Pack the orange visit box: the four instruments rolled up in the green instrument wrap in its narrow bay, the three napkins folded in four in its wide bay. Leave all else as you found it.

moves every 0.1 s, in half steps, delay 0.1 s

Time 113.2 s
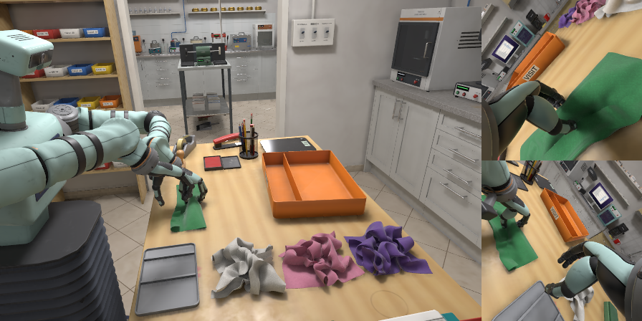C525 R456598418500600500588500547044t513511604i518568606m503568605e405548339 L459630467502600500401502488027t513484605i518444605m504443606e415587537

hold
hold
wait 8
L498500501501500502500
L498496501
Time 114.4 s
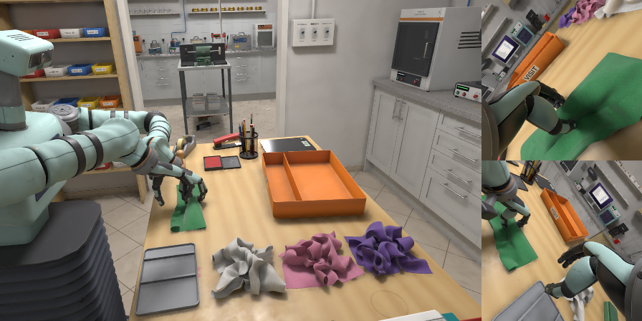C525 R456598418500600500588500547044t513511604i518568606m503568605e405548339 L459630467502600500401501488026t513483605i518444605m504444605e415587537

L498492501499500503500
L497488502498500504500
L497486502499500506500
L498484501t500494499
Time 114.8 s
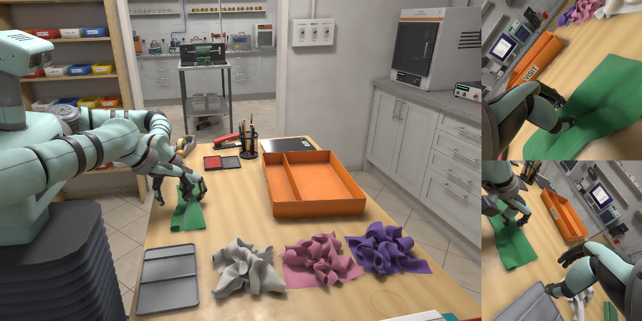C525 R456598418500600500588500547044t513511604i518568606m503568605e405548339 L459628467499600499401498488017t513477604i518447605m504446605e416586537

L497482499500500504500t500495499i500503500m500502500
L498482501498500508500
L498482501498500511500t500497500i500503500m500502500
L499480503499500513500t500497500m500502500
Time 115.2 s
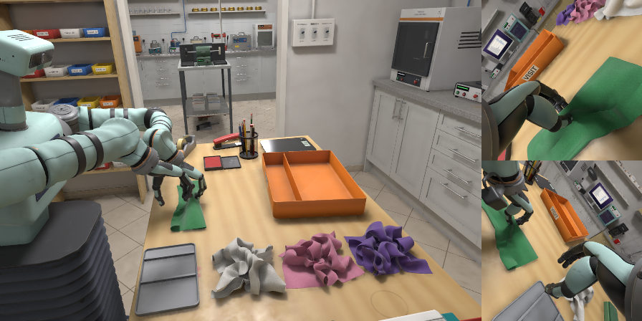C525 R456598418500600500588500547044t513511604i518568606m503568605e405548339 L459625467493600499401493488009t514472603i518451604m504448605e416583537

L499478503500500514500i500503500m500503500
L499478503498500515500t500498500
L498476501498500515500t499504502i500495501m500497501
L498476501497500514500
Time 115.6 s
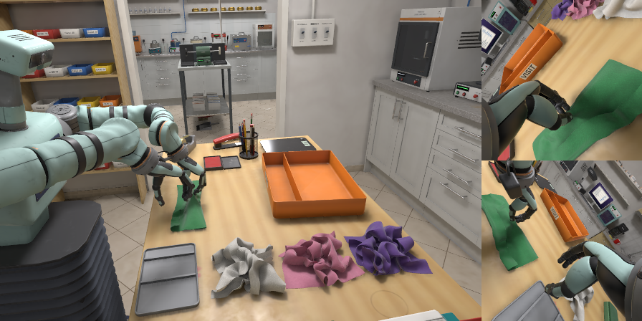C525 R456598418500600500588500547044t513511604i518568606m503568605e405548339 L459621467482598498402482488004t514469603i518453605m504451605e417580536

L498476501499500513500t499504501
L497484502
L497494502499500503500
hold
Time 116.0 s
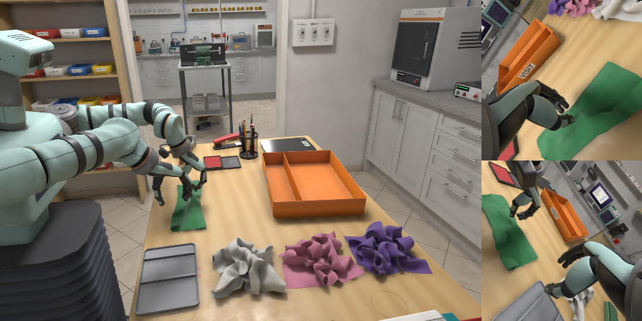C525 R456598418500600500588500547044t513511604i518568606m503568605e405548339 L458617467475597497404475488013t513474605i518448605m504447605e417576535

hold
L498500501t500504500i500496500m500496500
L498502501501500497500t500510500i500490500m500491500
L498504501500500496500t500514500i500486500m500486500
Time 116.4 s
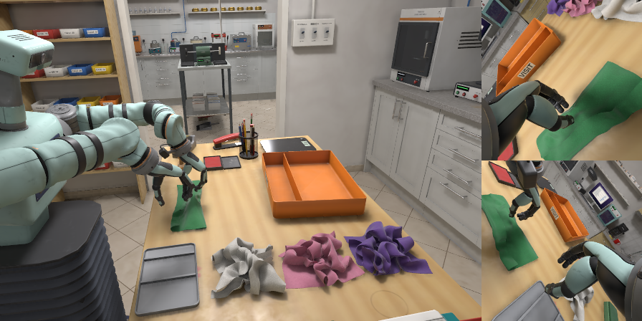C525 R456598418500600500588500547044t513511604i518568606m503568605e405548339 L459618467474597497404474488015t513474605i518447605m504446606e417577535

L499508503500500496500
L499510503501500494500
L498512501501500494500
L498512501501500494500
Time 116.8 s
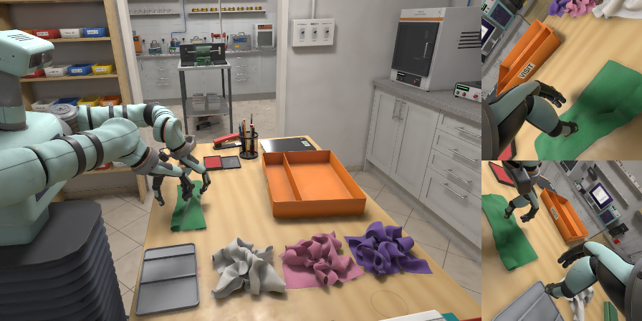C525 R456598418500600500588500547044t513511604i518568606m503568605e405548339 L459620467478598497403478488042t512488605i518433605m504433606e417578535

L498512501500500496500
L498514501501500497500
L497516502501500497500
L497516502
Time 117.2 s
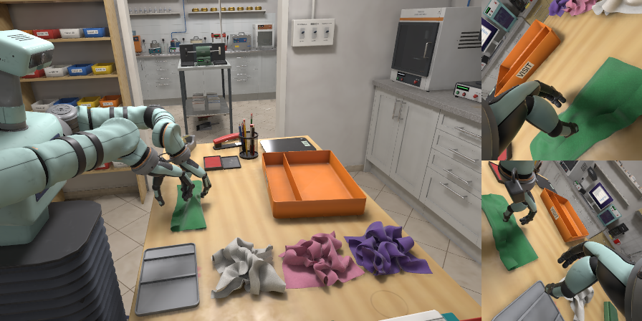C525 R456598418500600500588500547044t513511604i518568606m503568605e405548339 L459624467481598498403481488043t513488605i518433605m504433606e417581535

L498516501
L498514501
L498510501
hold
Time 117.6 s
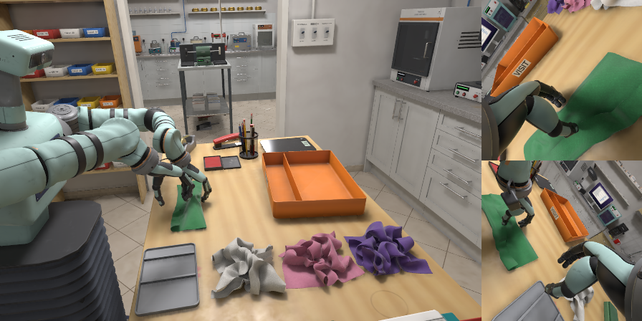C525 R456598418500600500588500547044t513511604i518568606m503568605e405548339 L459628467481598498403481488043t513488605i518433605m504433606e417583535

hold
hold
L497500502
L497504502
L498506501
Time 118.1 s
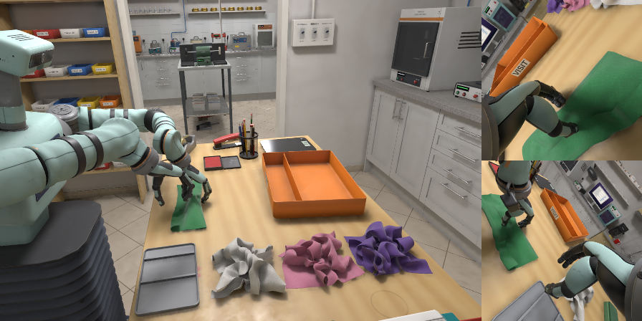C525 R456598418500600500588500547044t513511604i518568606m503568605e405548339 L459628467481598498403481488043t513488605i518433605m504433606e417584535

L498506501
hold
hold
hold
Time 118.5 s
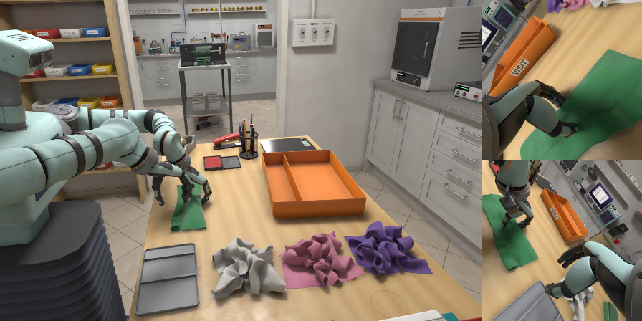C525 R456598418500600500588500547044t513511604i518568606m503568605e405548339 L459630467482598498402482488043t513488605i518433605m504433605e416585535

Lt500494500i500505500m500505500
hold
Li500505500m500505500
Lt500495500i500505500m500505500
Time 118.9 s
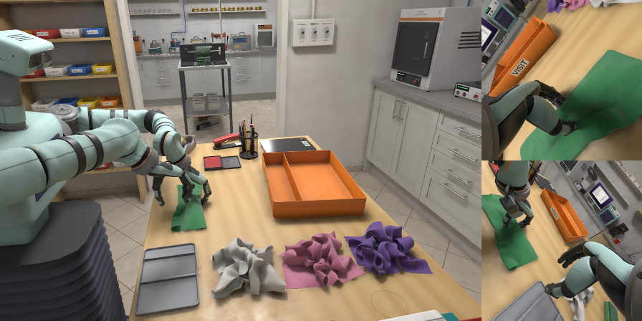C525 R456599418500600500588500547044t513511604i518568606m503568605e405548339 L460630467482598498402482488035t513484605i518436605m504437605e416585535

Li500505500m500505500
Lt500495500i500505500m500505500
Lt500495500i500505500m500505500
Lt500495500i500505500m500505500
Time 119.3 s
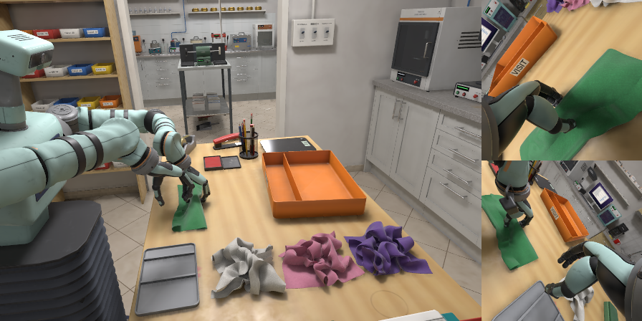C525 R456598418500600500588500547044t513511604i518568606m503568605e405548339 L460630467482598498402482488026t513481605i518441605m504442605e416585535

Lt500494500i500505500m500506500
Lt500494500i500505500m500506500
Lt500493499i500505500m500504499
Lt500497499i500506500m500501499
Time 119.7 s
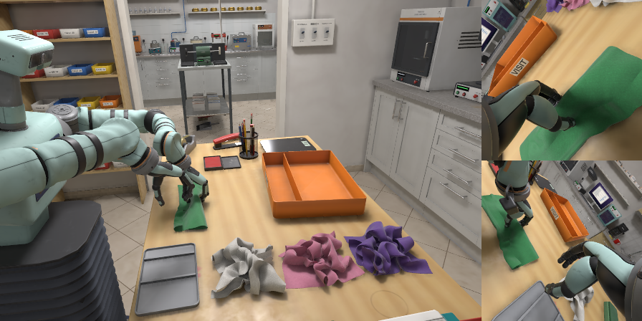C525 R456598418500600500588500547044t513511604i518568606m503568605e405548339 L459630467481598498402481488020t513479606i518445606m504447606e416585535

Lt500491498i500504499m500504498
Lt501484496i499508497m500506498
Lt502477493i499512495m500508497
Lt501483495i499508497m500506498
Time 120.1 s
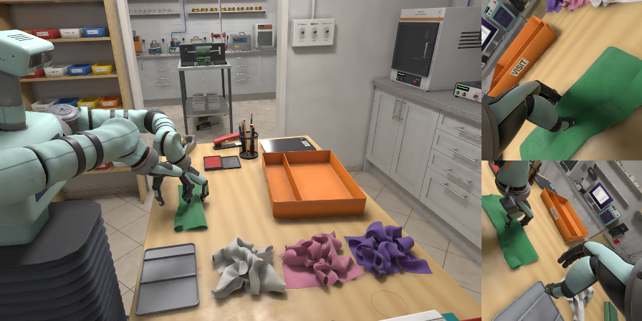C525 R456598418500600500588500547044t513511604i518568606m503568605e405548339 L459630467481598498402481488018t512478605i518447605m504447606e416585535

Lt501490498i500504499m500503499
hold
Lm500501500
Lt501493498
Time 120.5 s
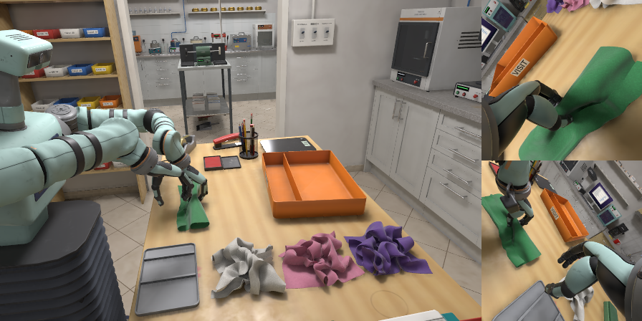C525 R456598418500600500588500547044t513511604i518568606m503568605e405548339 L459629467481598498403481488009t512472604i518450605m504450605e416585535

Lt501491498i500504499m500503499
Lt501490497
Lt501492498
Lt501494498i500502499m500502499
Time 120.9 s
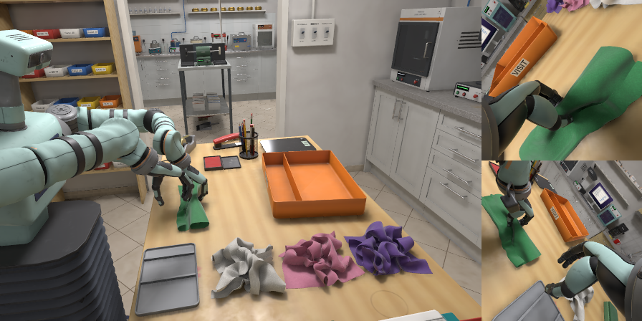C525 R456598418500600500588500547044t513511604i518568606m503568605e405548339 L459629467481598497403481488009t512472604i518450605m504451605e417584535

hold
Lm500502500
hold
Lt501493499
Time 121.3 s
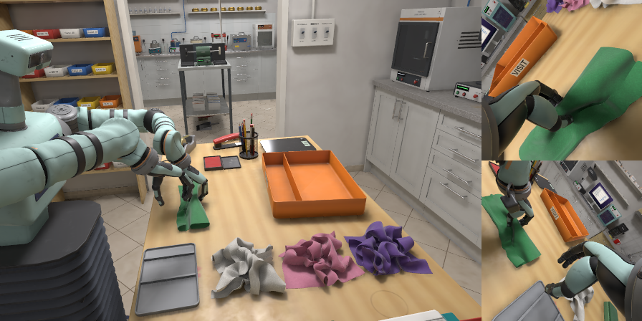C525 R456598418500600500588500547044t513511604i518568606m503568605e405548339 L459629467481598497403481488010t513473604i518450604m504451605e417585535

hold
hold
hold
hold
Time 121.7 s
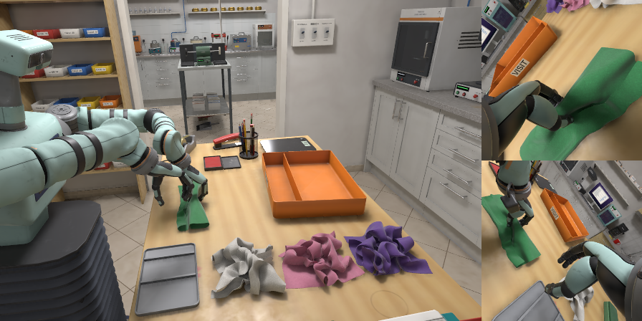C525 R456598418500600500588500547044t513511604i518568606m503568605e405548339 L459629467481598498403481488010t513473604i518450604m504450605e417584535

L497506502
L497504502
L497500502500500500500
L497496502
L497494502499500503500
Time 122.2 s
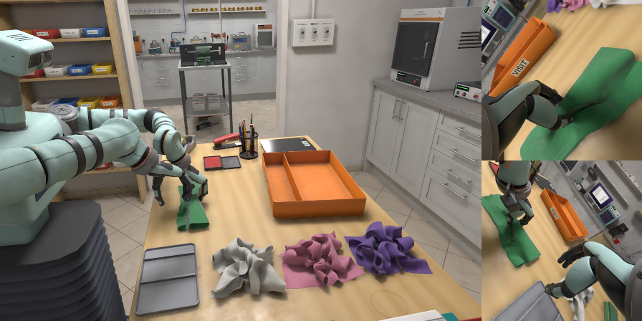C525 R456599418500600500588500547044t513511604i518568606m503568605e405548339 L459629467481598498403481488010t513472604i518450604m504450606e417584535

L497490502
L498488501t501493498i500503500
L498488501t501492497i499504499m500503498
L498488501t501492497i499505498m500503498
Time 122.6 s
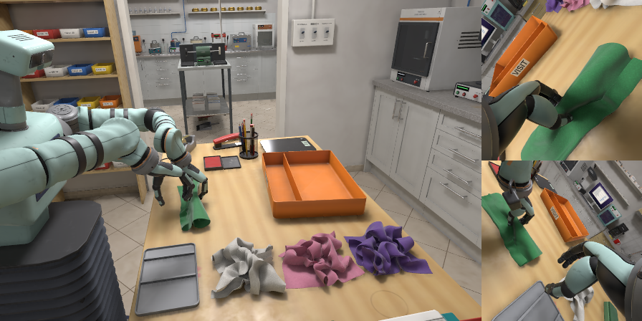C525 R456598418500600500588500547044t513511604i518568606m503568605e405548339 L459627467479598497403479488007t513470604i518450605m504451605e417583535

L497488502t499503501i500503501m500505500
L497488502499500503500i500498501m500504501
L498488501i500497500m500505500
L498488501m500506499
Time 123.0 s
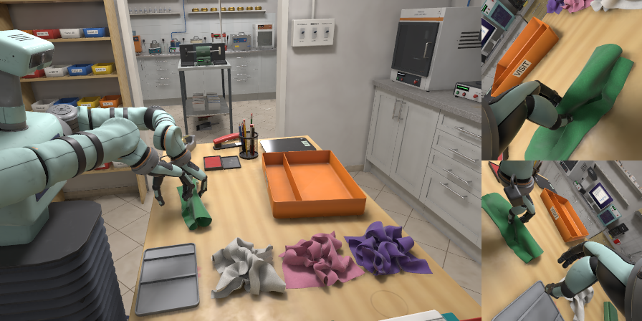C525 R456598418500600500588500547044t513511604i518568606m503568605e405548339 L459625467479598497403478488008t513472604i518451606m503453606e417582535

L496488500m500507499
L497488502
L498490501t500495499i500501500m500502499
Lt501487496i500506498m501504497
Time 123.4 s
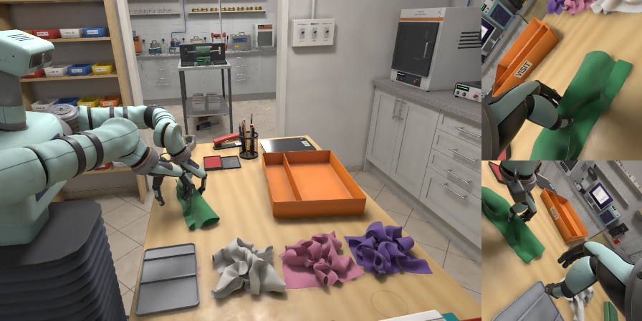C525 R456598418500600500588500547044t513511604i518568606m503568605e405548339 L459624467478598497403478488009t513474605i517448605m503457607e417580535

Lt501480493i500510497m501507496
Lt502479492i500511496m501508495
Lt501481493
hold
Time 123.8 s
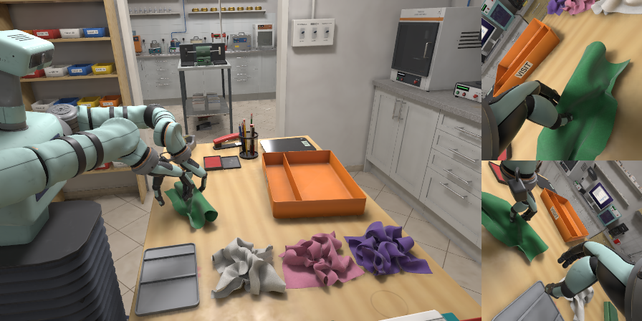C525 R456598418500600500588500547044t513511604i518568606m503568605e405548339 L459623467478598497403478488004t514470604i518451604m504456606e417580535

hold
hold
hold
L498494501501502502500
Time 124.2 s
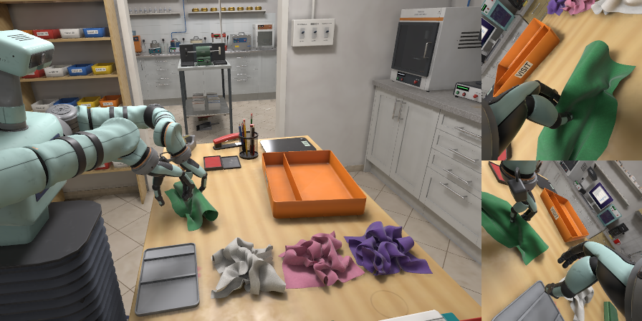C525 R456598418500600500588500547044t513511604i518568606m503568605e405548339 L459623467478598497403478488003t514469604i518451604m504455606e417580535

L499488503501504502500
L501482502500508500500
L504480502502510499500
L504478502503512501500
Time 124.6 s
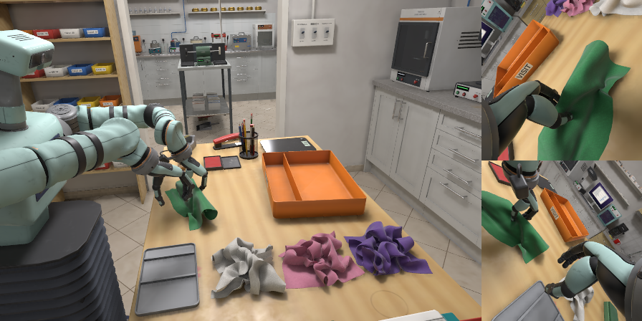C525 R456598418500600500588500547044t513511604i518568606m503568605e405548339 L460622467478597498403477492003t514469604i518451604m504455606e417579535

L506478501503512501500
L506478501502510499500
L506480501502510499500
L507480503502512503500
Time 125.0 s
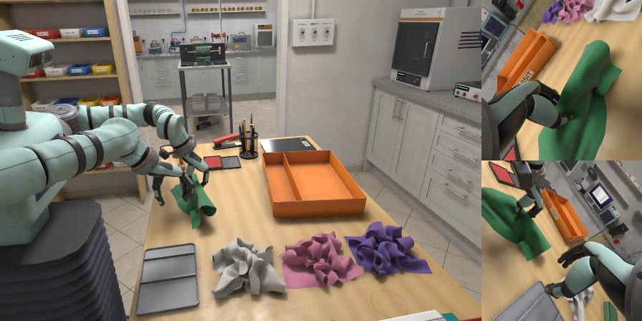C525 R456598418500600500588500547044t513511604i518568606m503568605e405548339 L461618467478597502403478499003t514469604i518451604m504455606e417578534

L508480502502512506500
L509482504502510506500
L509482504500510507500
L511480502500512507500
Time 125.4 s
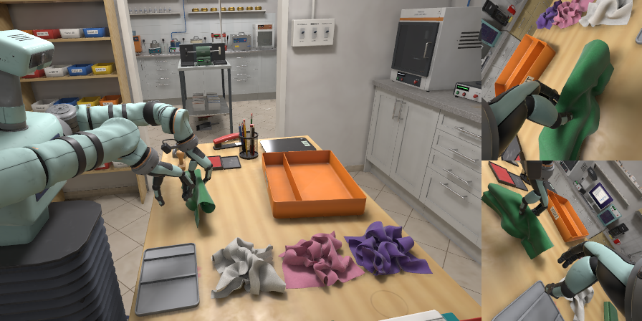C525 R456598418500600500588500547044t513511604i518568606m503568605e405548339 L463614467475597505404474506003t514469604i518451604m504455606e418576533

L511482502502512506500
L508486502502508506500
L507490503500504504500
hold
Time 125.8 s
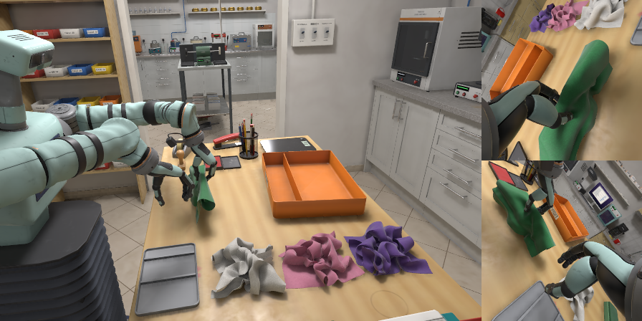C525 R456598418500600500588500547044t513511604i518568606m503568605e405548339 L466611468470595508406469514003t515469604i518451604m504455606e419575530

L498494501500502500500
L497496502
L497496502
hold
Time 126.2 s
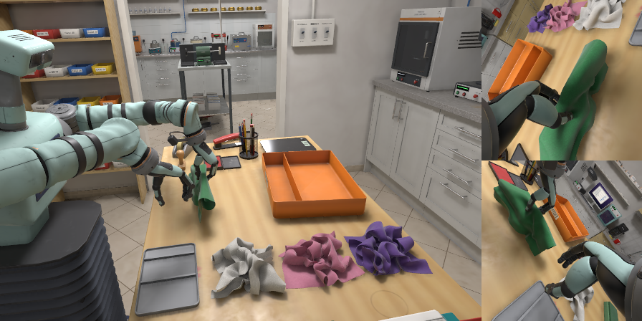C525 R456598418500600500588500547044t513511604i518568606m503568605e405548339 L467611468468594509407467516003t515469604i518451604m504455606e419575530

hold
hold
hold
hold
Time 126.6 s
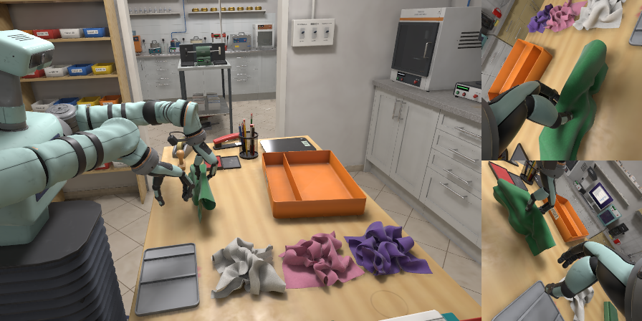C525 R456598418500600500588500547044t513511604i518568606m503568605e405548339 L467611468468594509407467516003t515469604i518451604m504455606e419575530

hold
hold
hold
hold
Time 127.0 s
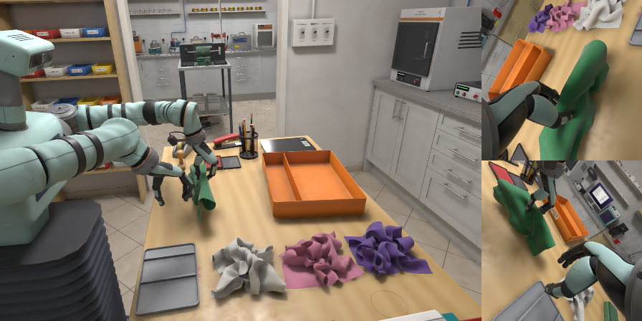C525 R456599418500600500588500547044t513511604i518568606m503568605e405548339 L467611468468594509407467516003t515469604i518451604m504455606e419575530

L507498503
L518500505500502500500
L525504505500504500500
L525506505499506498500
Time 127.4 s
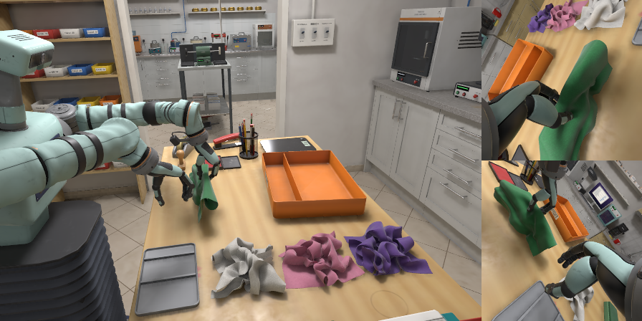C525 R456598418500600500588500547044t513511604i518568606m503568605e405548339 L469611468468594510407467517003t515469604i518451604m504455606e419575529

L518506505499506498500
L507506503500504500500
L493508500
L483510499e498518504
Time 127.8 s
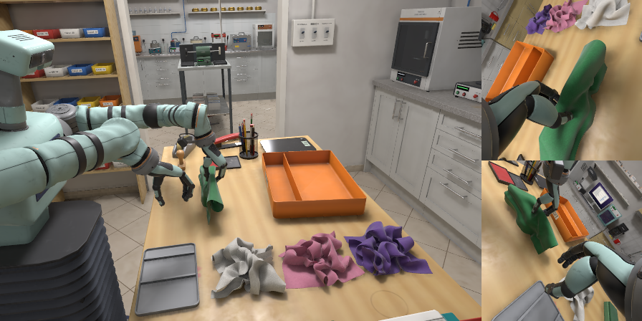C525 R456599418500600500588500547044t513511604i518568606m503568605e405548339 L473613469469594511408467520003t515469604i518451604m504455606e419577527

L476510499
L468510499
L466510498500502500500
L467508497
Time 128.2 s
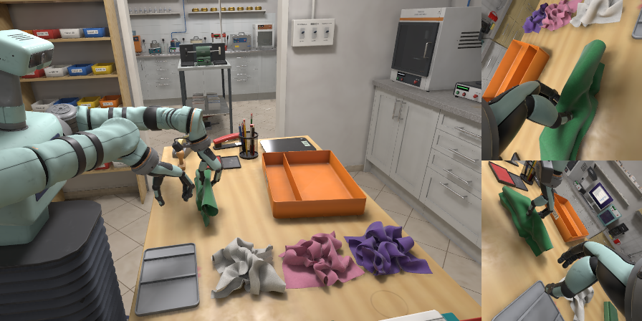C525 R456599418500600500588500547044t513511604i518568606m503568605e405548339 L469616468469594511408467520003t515469604i518451604m504455606e419580529

L470508498500500500500
L470508498
L470508498
L472508497
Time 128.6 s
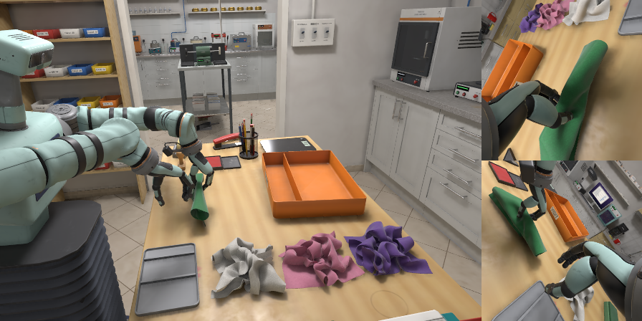C525 R456599418500600500588500547044t513511604i518568606m503568605e405548339 L462619467469595511408468521003t515469604i518451604m504455606e418581532

L472508497
L471506499
L471506499
L472506497
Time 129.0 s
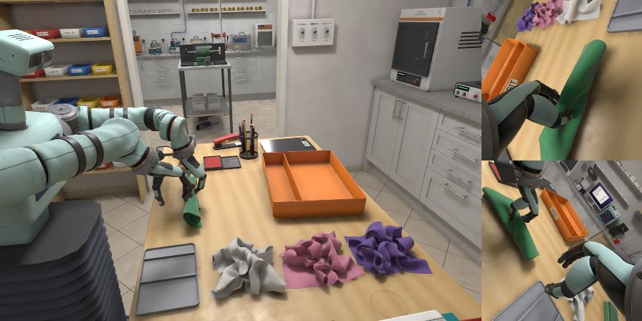C525 R456599418500600500588500547044t513511604i518568606m503568605e405548339 L457621467469595511408468521003t515469604i518451604m504455606e417582534

L472506497
L470504498
L476502499
L483502499
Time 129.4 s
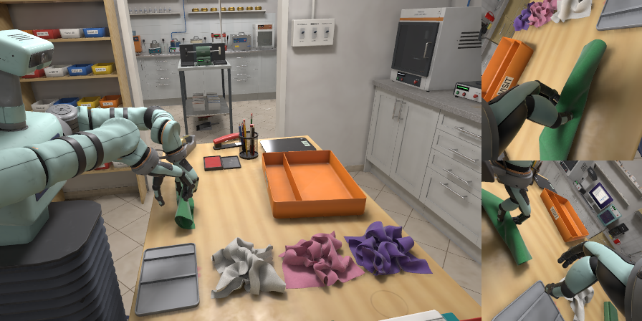C525 R456599418500600500588500547044t513511604i518568606m503568605e405548339 L451623466469595511408468521003t515469604i518451604m504455606e416582536

hold
L496496500
hold
hold
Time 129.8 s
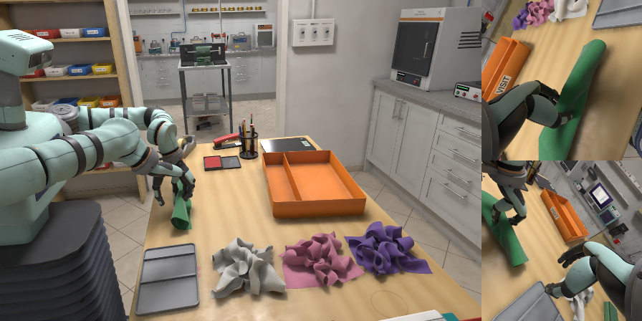C525 R456598418500600500588500547044t513511604i518568606m503568605e405548339 L449624466469595511408468521003t515469604i518451604m504455606e416582536

L498500501499500503500
L498502501500500504500
L498504501499500506500
L499506503498500508500
